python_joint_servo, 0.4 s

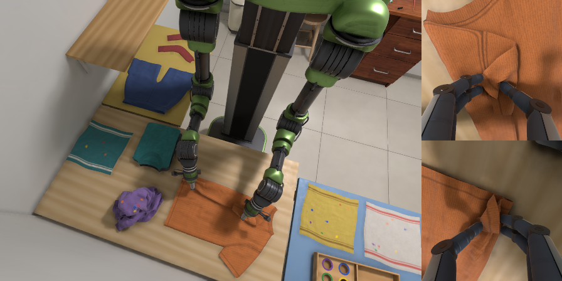R joints -8 -8 111 12 -65 161, 469 -146 28, 0 0 -100, -90 -43 0, 29, tips 0 -24 145, 12 22 146, -12 22 147. L joints -6 0 102 14 -65 159, 524 154 26, 0 0 -100, 91 -42 0, 28, tips 0 23 145, 12 -23 146, -12 -23 146. Torso joints 587. Base. Camera 685 5 1081, -39 -11 -91, -31 95 1
right.servo_j([-0.137, -0.144, 1.940, 0.215, -1.126, 2.809])
right.gripper.move(0.029)
right.move_thumb(0.000, -0.024, 0.145)
right.move_index(0.012, 0.022, 0.146)
right.move_middle(-0.012, 0.022, 0.147)
left.servo_j([-0.098, 0.001, 1.785, 0.240, -1.126, 2.772])
left.gripper.move(0.028)
left.move_thumb(0.000, 0.023, 0.145)
left.move_index(0.012, -0.023, 0.146)
left.move_middle(-0.012, -0.023, 0.146)
torso.move(0.587)
base.move(0.000, 0.000, 0.000)

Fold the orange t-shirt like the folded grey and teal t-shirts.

right.gripper.move(0.015)
right.move_thumb(0.000, -0.016, 0.145)
right.move_index(0.012, 0.015, 0.146)
right.move_middle(-0.012, 0.015, 0.147)
left.gripper.move(0.014)
left.move_thumb(0.000, 0.015, 0.145)
left.move_index(0.012, -0.015, 0.146)
left.move_middle(-0.012, -0.015, 0.146)
